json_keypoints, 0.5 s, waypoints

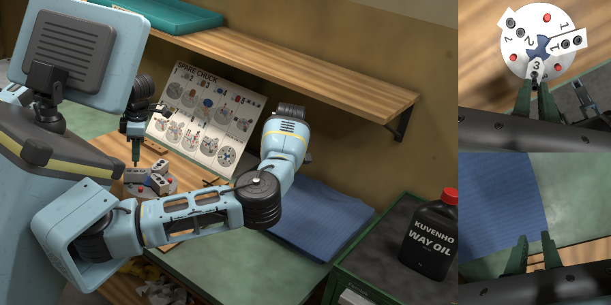R 600 -337 161, 0 -1 -100, -100 3 0, 22. L 402 22 161, -1 -1 -100, -67 -74 1, 12. Base. Camera -377 -901 893, 69 52 -50, 65 -75 11
{"right": {"points": [600.9, -336.0, 281.0, 621.2, -337.4, 161.0, 579.7, -336.1, 161.1]}, "left": {"points": [402.9, 22.3, 281.4, 391.3, 9.8, 161.5, 412.9, 33.4, 161.2]}, "base": [0.0, 0.0, 0.000]}

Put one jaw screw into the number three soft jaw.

{"right": {"points": [600.8, -336.1, 281.2, 621.2, -337.5, 161.2, 579.7, -336.2, 161.3]}, "left": {"points": [404.0, 21.5, 275.0, 396.5, 13.4, 155.1, 410.0, 28.1, 154.9]}, "base": [-0.1, 0.1, 0.000]}
